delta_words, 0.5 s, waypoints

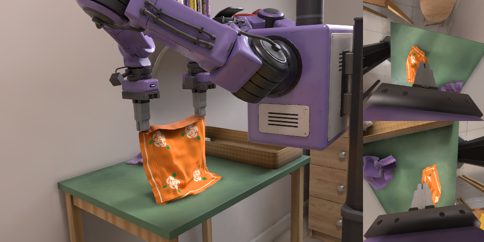R 49 200 1127, 1 100 -1, 73 -1 -68, 2. L -111 200 958, 1 100 -1, -73 2 68, 2. Base. Camera 1185, -1 20 98, 100 5 0

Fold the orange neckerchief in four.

R left 77 down 67 away 73 ccw 3 tipleft 1 close 2 L left 77 down 67 away 73 tipaway 1 ccw 3 tipleft 1 close 2
